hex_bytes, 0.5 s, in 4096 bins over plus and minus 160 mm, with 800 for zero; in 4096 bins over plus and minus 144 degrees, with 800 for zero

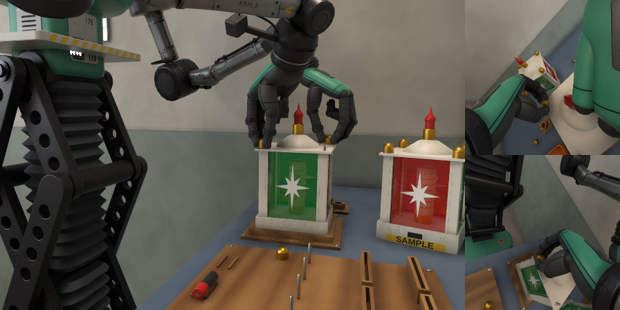R 55 56 645, 0 100 1, -36 0 93, 9, tips 16 35 124, 24 60 125, 5 59 124, -9 41 58, -21 41 52. L 184 55 713, 0 100 -1, -86 0 52, 10, tips 15 -35 124, 24 -59 125, 6 -60 125, -10 -41 58, -22 -41 53. Base. Camera 1028, 0 13 99, 100 0 0

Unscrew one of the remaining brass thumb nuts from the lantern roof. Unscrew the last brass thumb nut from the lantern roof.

7FC8008007E77DE8E1DE880575183780D86581A7FF8518197FE80180C8008008007FF7FC7F77DE8118E1DD57EF8AE8368097A981080579681F80180080C7FA7FD807800800800
